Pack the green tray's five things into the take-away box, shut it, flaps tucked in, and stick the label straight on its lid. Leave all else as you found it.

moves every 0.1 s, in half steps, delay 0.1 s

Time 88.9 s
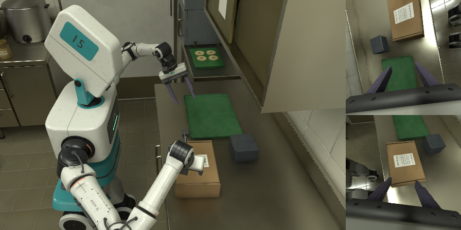C538 R517723445514585550596500473080e466699359 L516713549539591485408539495080e444679613

R501462424
R499472443
R500482462
R501490484
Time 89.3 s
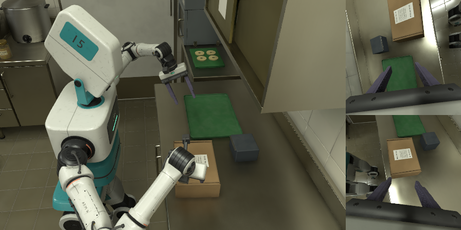C538 R516716430514586550596500474080e459695353 L516713549539591485408539495080e444679613

R500498496
hold
hold
hold
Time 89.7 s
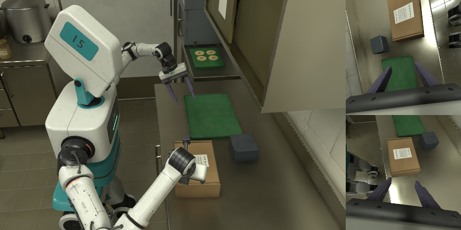C538 R517715429513586550596500474080e458695353 L516713549539591485408539495080e444679613

hold
hold
hold
hold
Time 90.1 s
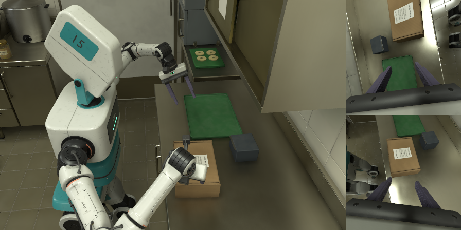C538 R517715429513586550596500474080e458695353 L516713549539591485408539495080e444679613

done
